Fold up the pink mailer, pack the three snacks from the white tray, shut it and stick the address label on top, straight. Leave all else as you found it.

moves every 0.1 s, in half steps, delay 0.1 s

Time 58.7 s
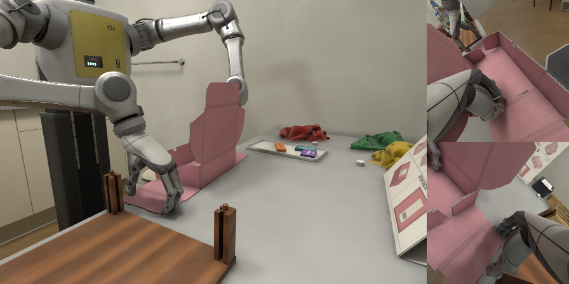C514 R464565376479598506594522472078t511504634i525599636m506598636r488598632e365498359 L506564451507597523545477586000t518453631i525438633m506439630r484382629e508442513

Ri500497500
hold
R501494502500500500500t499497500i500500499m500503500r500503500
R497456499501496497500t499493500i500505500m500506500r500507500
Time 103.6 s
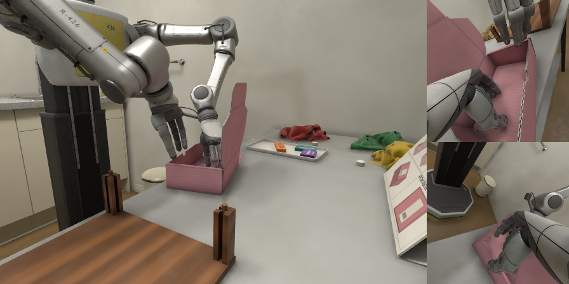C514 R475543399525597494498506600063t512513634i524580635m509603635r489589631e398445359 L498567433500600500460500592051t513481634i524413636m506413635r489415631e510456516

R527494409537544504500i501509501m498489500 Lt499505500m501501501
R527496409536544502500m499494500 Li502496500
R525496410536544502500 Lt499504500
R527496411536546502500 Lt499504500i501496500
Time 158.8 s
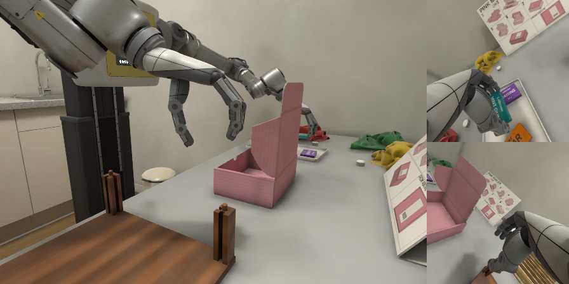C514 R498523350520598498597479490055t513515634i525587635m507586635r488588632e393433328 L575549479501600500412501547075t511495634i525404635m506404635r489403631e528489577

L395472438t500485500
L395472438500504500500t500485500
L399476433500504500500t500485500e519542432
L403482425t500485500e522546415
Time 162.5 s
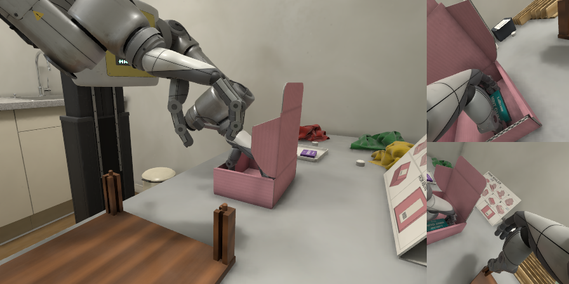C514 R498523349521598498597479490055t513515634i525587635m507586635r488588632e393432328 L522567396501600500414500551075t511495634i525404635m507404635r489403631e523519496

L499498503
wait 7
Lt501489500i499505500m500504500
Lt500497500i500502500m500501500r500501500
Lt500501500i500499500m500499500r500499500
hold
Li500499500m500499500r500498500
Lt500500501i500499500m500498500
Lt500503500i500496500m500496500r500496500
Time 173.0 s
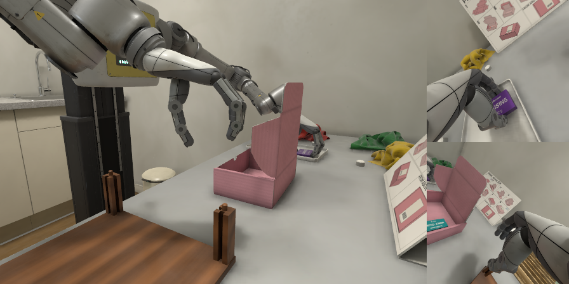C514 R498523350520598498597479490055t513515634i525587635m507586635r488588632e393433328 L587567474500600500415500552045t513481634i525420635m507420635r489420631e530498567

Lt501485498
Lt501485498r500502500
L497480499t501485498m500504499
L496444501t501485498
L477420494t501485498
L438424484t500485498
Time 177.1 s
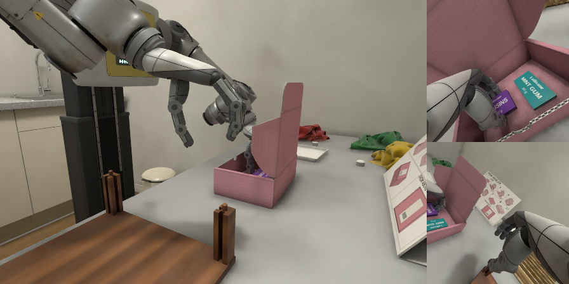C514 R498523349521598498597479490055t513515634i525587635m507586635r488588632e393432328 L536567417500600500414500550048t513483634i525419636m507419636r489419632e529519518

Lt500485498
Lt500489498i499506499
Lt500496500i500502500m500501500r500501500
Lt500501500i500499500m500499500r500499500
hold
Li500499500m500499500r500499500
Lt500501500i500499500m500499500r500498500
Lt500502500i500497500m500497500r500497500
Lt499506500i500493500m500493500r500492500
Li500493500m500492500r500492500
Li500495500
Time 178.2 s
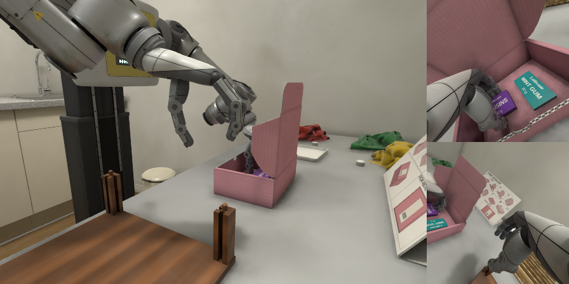C514 R498523349521598498597479490055t513515634i525587635m507586635r488588632e393432328 L536567417500600500414500550060t512488634i525412636m507412635r488411632e529519518

Lt500501500m500497500
hold
hold
Lt500499500
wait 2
L497462502t500498500i500503500m500503500r500503500
L493424504i500502500m500501500
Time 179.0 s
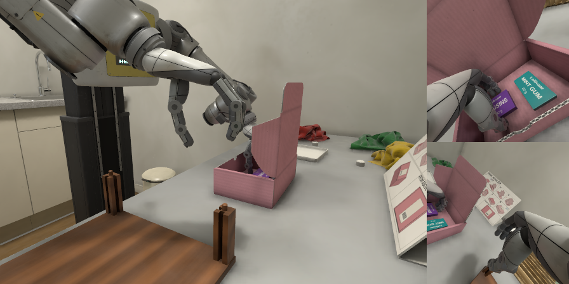C514 R498524349521598498597479490055t513515634i525587635m507586635r488588632e393432328 L536566417500600500414500550062t512488634i525410636m507410635r488409632e529518518

L485398517t500493500i499504500m500502500e527466496
L480394535t500500499i500501500e528464510
L484422573t500499500i500502500m500502500e520474551
L493460611t500501500i500499500e509484595
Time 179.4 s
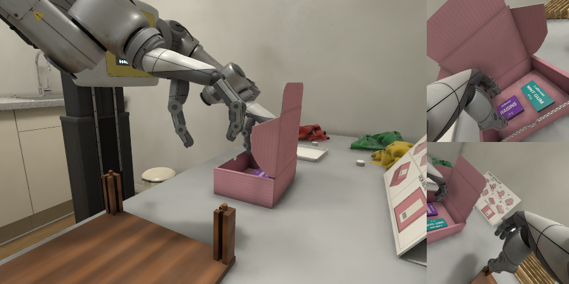C514 R498524349521598498597479490055t513515634i525587635m507586635r488588632e393432328 L533546422500600499414501551056t513485634i525414636m507412635r489412632e534512522

L511482630501496502500e502482624
L530488630501494502500e497472630
L547490623500492500500e492460631
L556492619502490499500e487452627
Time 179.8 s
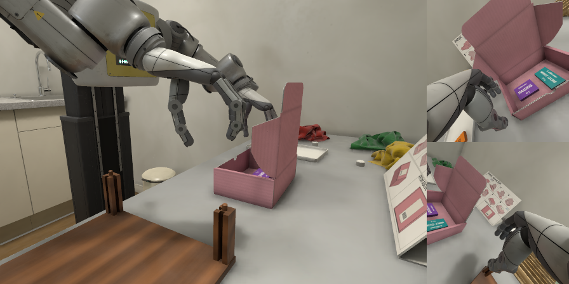C514 R498523350521598498597479490055t513515634i525587635m507586635r488588632e393433328 L536542447500600499412500548056t513485634i525413636m507413635r489412632e534506549

L563496614503486501500e480448617
L568502611501480502500e475446606
L571508609500476500500e471448597
L571512609500474500500
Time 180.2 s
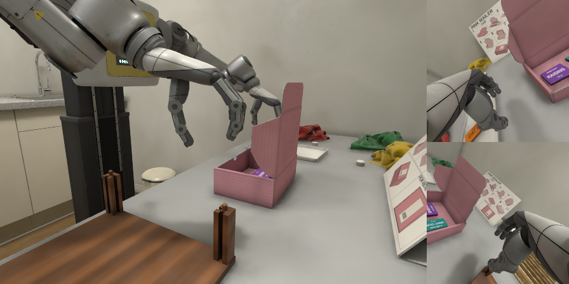C514 R498523350521598498597479490055t513515634i525587635m507586635r488588632e393433328 L550542471500600500407500537056t513485634i525413636m507413635r489412632e528495573

L573514608502474499500
L571520604502474499500
L556546586502480499500
L539568561501486497500e476510521
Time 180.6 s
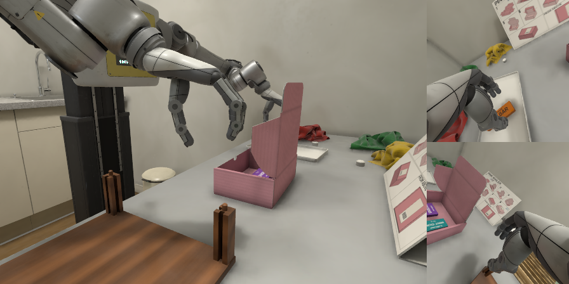C514 R498523350521598498597479490055t513515634i525587635m507586635r488588632e393433328 L566546493499600500402499520056t513485634i525413636m507413635r488412632e521488586

L519552531499492498500
L505520511
hold
hold
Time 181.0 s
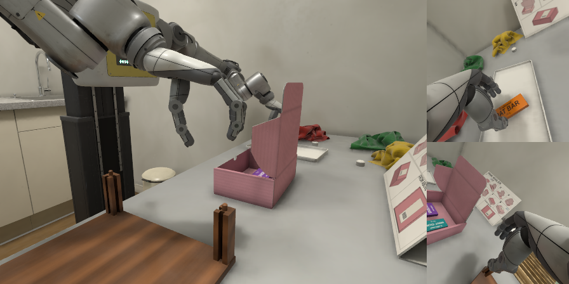C514 R498523350520598498597479490055t513515634i525587635m507586635r488588632e393433328 L570555499500600499401500515056t513485634i525413636m507413635r488412632e519489588

hold
L497498499
L496498498
L498496497
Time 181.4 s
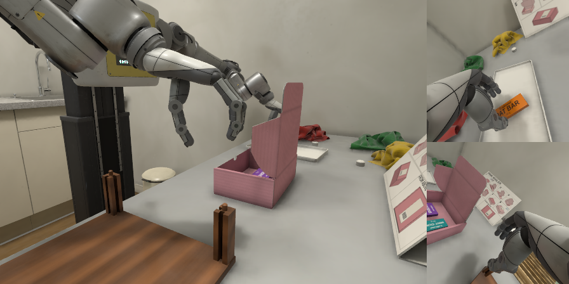C514 R498523350520598498597479490055t513515634i525587635m507586635r488588632e393433328 L569555499500600500401500515056t513485634i525413636m507413635r488412632e519489588

hold
L497498499
hold
hold
L498526501
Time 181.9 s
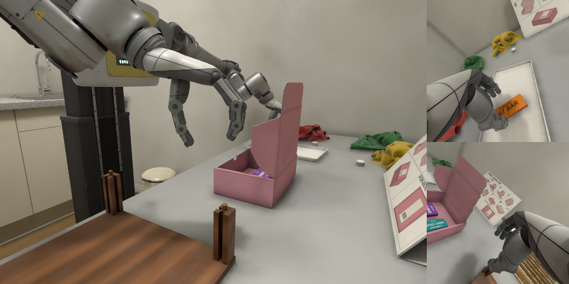C514 R498523350520598498597479490055t513515634i525587635m507586635r488588632e393433328 L569555498500600500401500515056t513485634i525413636m507413635r488412632e519489587

L498554501
L498560501
L498546501
L498524501502500499500
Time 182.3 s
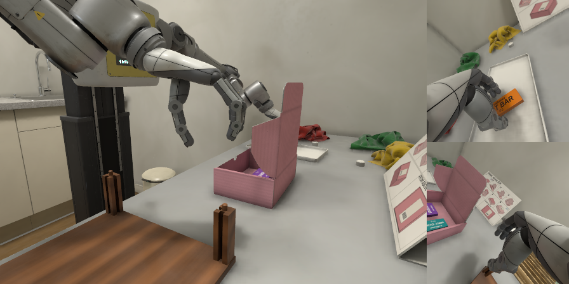C514 R498523350520598498597479490055t513515634i525587635m507586635r488588632e393433328 L569566498500600500401500515056t513485634i525413636m507413635r488412632e517497586

hold
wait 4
L499500503
Lm499499500
hold
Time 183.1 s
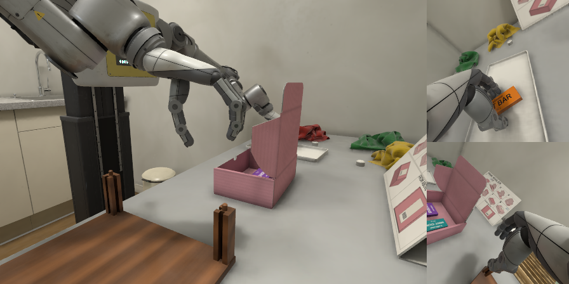C514 R498523350520598498597479490055t513515634i525587635m507586635r488588632e393433328 L569567498500600500401500515056t513485634i525413636m506413635r488412632e517497585

hold
Lt501497500i500503500m500504500r500504500
Lt501493500i500507500m501508500r500507500
Lt502491500i500510500m501510500r500510500
Lt502489500i500512500m500510500r500510500
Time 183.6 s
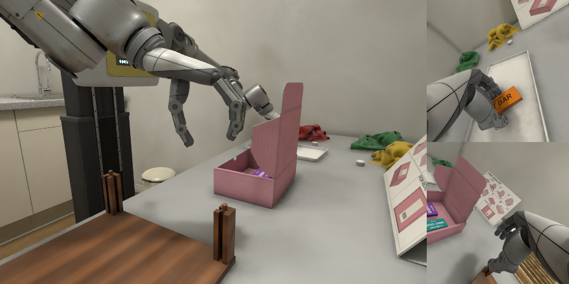C514 R498523350520598498597479490055t513515634i525587635m507586635r488588632e393433328 L569567498500600500401500515047t513481634i525417636m507418635r489418632e517497585

Lt502490500i500511500m500505500r500506500
Lt501497500i500506500m500505500r500506500
Li500502499m500501499r500506499
Lt500493498i499505498m500502499r500502499
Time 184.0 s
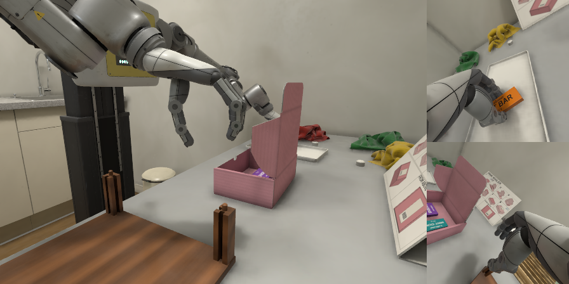C514 R498523350520598498597479490055t513515634i525587635m507586635r488588632e393433328 L569566498500600500401500515033t514475635i525426636m507426635r489427632e517497586

Lt501486497i499507498m500503499r500502499
Lt501485496
Lt501485496i500508498m500504499r500501500
Lt501485497
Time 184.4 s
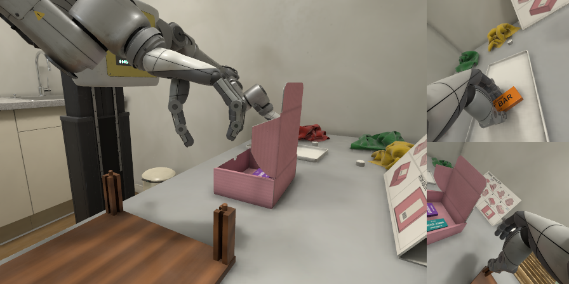C514 R498523350520598498597479490055t513515634i525587635m507586635r488588632e393433328 L569567498500600500401500515031t515473634i525426635m507426635r488427631e517497585

Lt501486497r500502499
Lt501486497
Lt501486497
L497480499t501486497r500501500
L496444498t501486497e514464507
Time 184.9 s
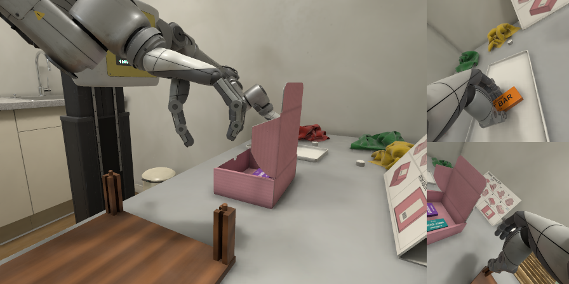C514 R498523350520598498597479490055t513515634i525587635m507586635r488588632e393433328 L569566498500600500401500515031t515473634i525427635m507426635r488427631e517497586

L485422481500506500500t501486497
L464424450500514500500t501486497r500502499
L446440423500518500500t501486497
L438454409500522500500t501486497
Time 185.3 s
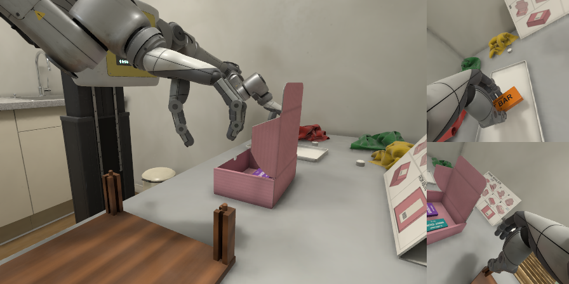C514 R498523350520598497597479490055t513515634i525587635m507586635r488588632e393433328 L566554494500600500402500520031t515473634i525427635m507426635r488426631e520491585

L433462405500524500500t501486497r500501500e536528435
L431464402500524500500t501486497e539528425
L431466402498522501500t501486497e537534415
L432474399499520503500t501486497e535540402
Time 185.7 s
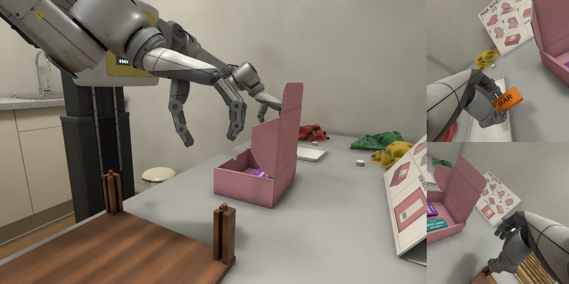C514 R498523350520598497597479490055t513515634i525587635m507586635r488588632e393432328 L551545471501600500407501537031t515473634i525427635m507426635r488426631e529499568

L435484397501518502500t501486497e530542390
L435494394500514500500t501486497e522544383
L441504392498510501500t501486497e515542379
L449508389498508501500t501486497e507538375
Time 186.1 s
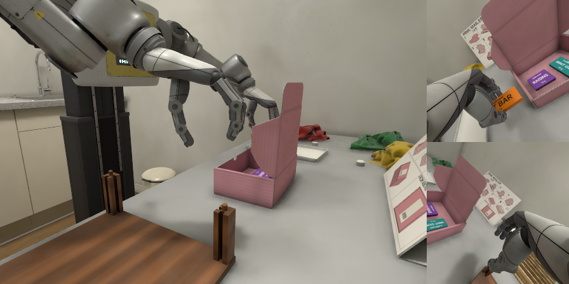C514 R498524350520598498597479490055t513515634i525587635m507586635r488588632e393433328 L537542449500600500412500548031t515473634i525427635m507426635r488426631e534508544

L459508385t501486497e500528372
L471506382t501486497e496518372
L480506381t501486497e494510376
L482506381t501486497e489502380
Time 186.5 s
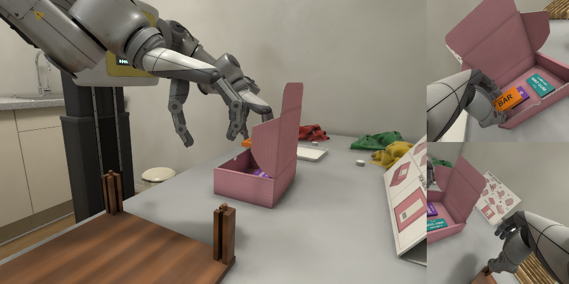C514 R498523349521598498597479490055t513515634i525587635m507586635r488588632e393433328 L530544424500600501413499550031t515473634i525427635m507426635r488426631e533513517

L486504408t501486497
L492500457t501486497
L498500494t501486497
Lt501486497
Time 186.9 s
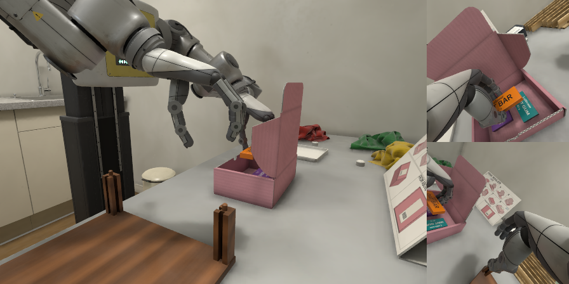C514 R498524349521598498597479490055t513515634i525587635m507586635r488588632e393432328 L527545408500600501413499550031t515473634i525427635m507426635r488426631e532513505

L501498504t501486497
Lt501486497
L503502501t501486497
L509526496t501486497
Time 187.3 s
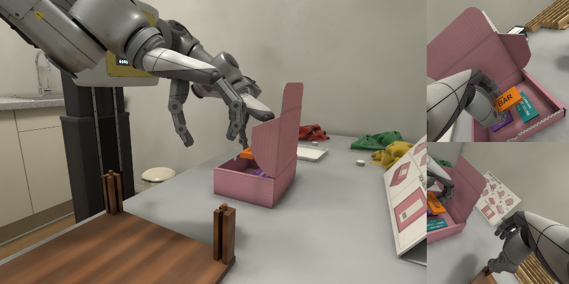C514 R498524349521598498597479490055t513515634i525587635m507586635r488588632e393432328 L527545408500600500413500550031t515473634i525427635m507426635r488426631e532513505

L517552493t501486497
L514566495t501486497
L506564501t501486497e487518509
L499552503499502498500t501486497
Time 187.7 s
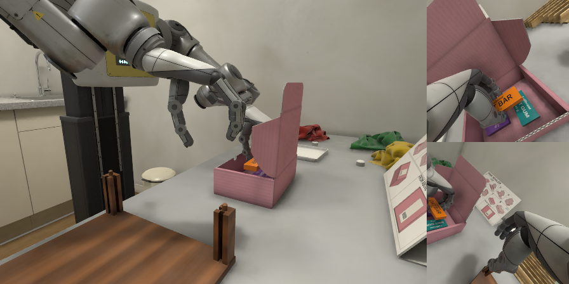C514 R498524349520598498597479490055t513515634i525587635m507586635r488588632e393432328 L530556407499600500413499550031t515473634i525427635m507426635r488426631e529517506

L499536503t501486497
L499518503t501486497
L499504503t501486497
Lt501486497
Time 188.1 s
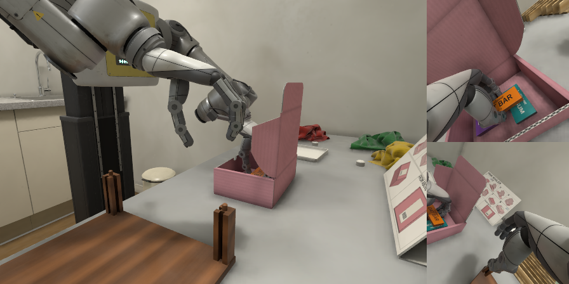C514 R498523349521598498597479490055t513515634i525587635m507586635r488588632e393432328 L530563407500600500414500551031t515473634i525427635m507426635r488426631e528518507

L499498503t501486497r501502500
Lt501486497
Lt501486497
Lt501486497
L501498504t501486497r500503499
Lt501486497
Lt501486497r500502499
Lt501486497
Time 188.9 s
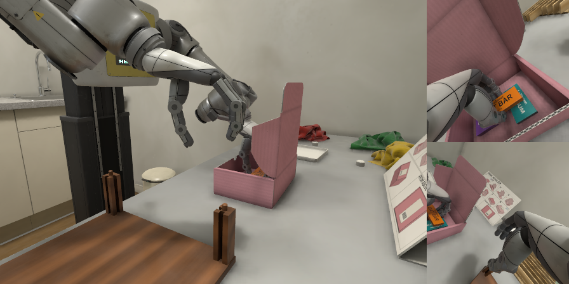C514 R498523349521598498597479490055t513515634i525587635m507586635r488588632e393432328 L530563407500600500414500551031t515473634i525427635m507426635r489427631e528518507

Lt501486497i498508499
Lt500493498i499504499m500502499r500501500
Lt500501500i501500500m500501500r500500501
Li501500500m500499500r500499500
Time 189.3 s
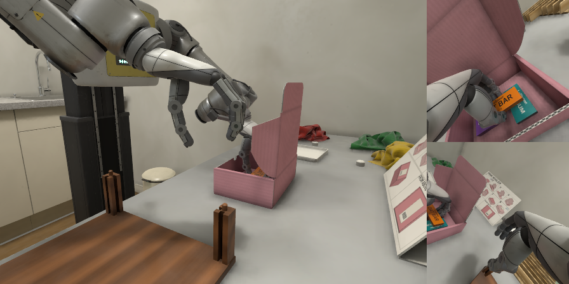C514 R498523349521598498597479490055t513515634i525587635m507586635r488588632e393432328 L530563407500600500414500551033t514475634i525426635m507426635r489426632e528518507

Li500499500
Lt500499500i500499500m500498500r500499500
Lt500501500i500498500r500498500
Lt499504500i500495500m500495500r500495500
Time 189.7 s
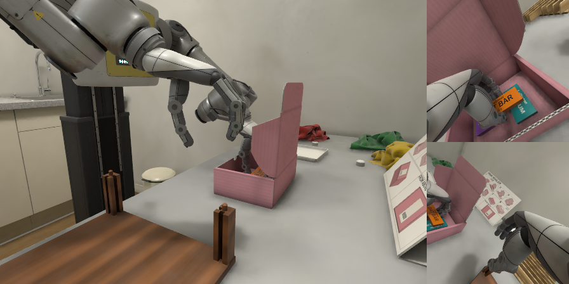C514 R498523349521598498597479490055t513515634i525587635m507586635r488588632e393432328 L530563407500600500414500551036t514476634i526424636m507424635r489425631e528518507

Lt499507500i500493500m500493500r500492500
Lt499505500
Li499497500
hold
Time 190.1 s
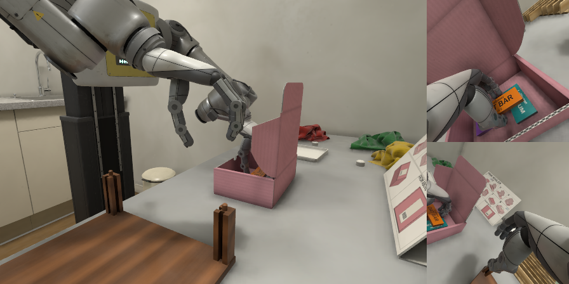C514 R498523349521598498597479490055t513515634i525587635m507586635r488588632e393432328 L530563407500600500414500551049t513482634i525417636m507417635r489417631e528518507

Lr499499500
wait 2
L499466506499500498500t500502500i500497500m500497500r500497500
L498432511498500497500t499506500i500493500m500493500r500494500
L496406522493502490500t499509500i500491500m500490500r500491500e527470511
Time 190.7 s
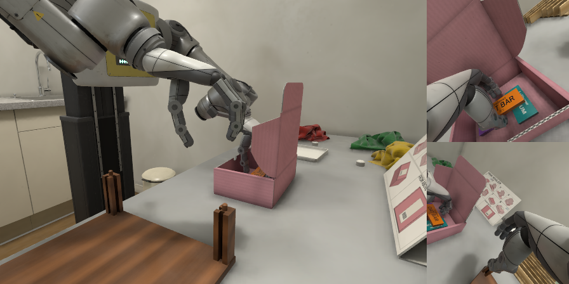C514 R498524349521598498597479490055t513515634i525587635m507586635r488588632e393432328 L530557408501600499414502551054t513484634i525414636m507414635r488413632e529517508

L494394533490504482500t498510500i500490500m499490500r500490500e531466520
L492390534484506472500t498511500i500490500m499490500r500489500e527470525
L487394528476508465500t498511500i500489500m500490500r500489500e518478524
L486408519472508459500t498511500i500489500m500489500r500490500e512486518
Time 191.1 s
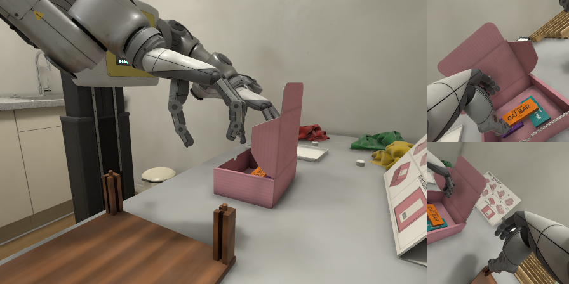C514 R498523350521598498597479490055t513515634i525587635m507586635r488588632e393432328 L529534413519597486418524553082t511498634i525400636m506400635r488399632e534511513

L486424512470506455500t499508500i500492500m500491500r500492500e507490514
L486432507469506454500e505492511
L486434505469508454500i500499500e507492510
L488436503469508454500e507492510
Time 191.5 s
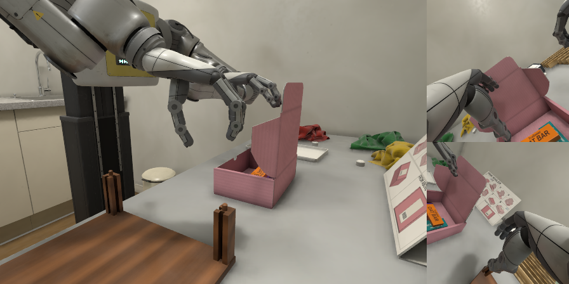C514 R498524349521598498597479490055t513515634i525587635m507586635r488588632e393433328 L528518414548580465435559547099t509506634i525392636m506391635r488391632e536509515

L496442501468506456500e508488509
L520462487474506465500e511482509
L544484472482504474500e513480508
L559500465489502483500e512480504
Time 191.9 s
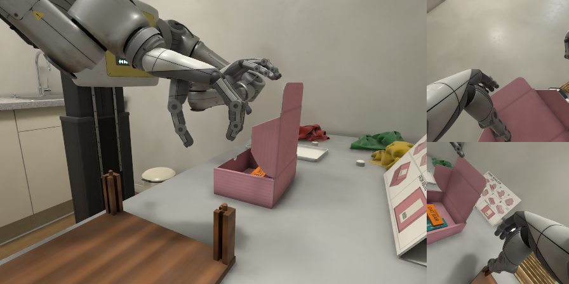C514 R498523349521598498597479490055t513515634i525587635m507586635r488588632e393433328 L532509410564558450454581536099t509506634i525392636m506391635r488391632e538506517

L560508467490502490500e508484502
L561510468493500493500e508486497
L556510472494500494500e506488494
L535506484497500495500
